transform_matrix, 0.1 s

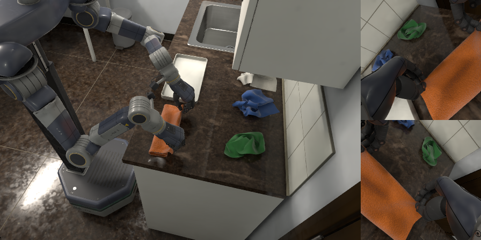R 538 -161 964, -7 -2 -100, 97 24 -7, 0, tips 17 43 121, 24 58 124, 6 56 123, -10 43 56, -22 42 51. L 533 24 963, -6 2 -100, -97 21 7, 0, tips 16 -44 121, 21 -61 125, 4 -58 125, -12 -56 122, -28 -58 109. Base. Camera 658 -655 1761, -11 61 -79, 97 23 3
right matrix: -0.236 0.969 -0.068 0.538 0.972 0.235 -0.017 -0.161 0.000 -0.070 -0.998 0.964; gripper: 0.000; thumb: 0.017 0.043 0.121; index: 0.024 0.058 0.124; middle: 0.006 0.056 0.123; ring: -0.010 0.043 0.056; little: -0.022 0.042 0.051
left matrix: -0.213 -0.975 -0.063 0.533 -0.977 0.213 0.016 0.024 -0.002 0.065 -0.998 0.963; gripper: 0.000; thumb: 0.016 -0.044 0.121; index: 0.021 -0.061 0.125; middle: 0.004 -0.058 0.125; ring: -0.012 -0.056 0.122; little: -0.028 -0.058 0.109
base: 0.000 0.000 0.000

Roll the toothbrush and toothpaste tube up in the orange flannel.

right matrix: -0.235 0.970 -0.067 0.542 0.972 0.235 -0.017 -0.162 -0.001 -0.069 -0.998 0.957; thumb: 0.017 0.050 0.118; index: 0.023 0.052 0.122; middle: 0.006 0.052 0.121; ring: -0.011 0.043 0.055
left matrix: -0.213 -0.975 -0.062 0.536 -0.977 0.212 0.015 0.024 -0.002 0.064 -0.998 0.956; thumb: 0.016 -0.052 0.118; index: 0.021 -0.052 0.122; middle: 0.004 -0.056 0.123
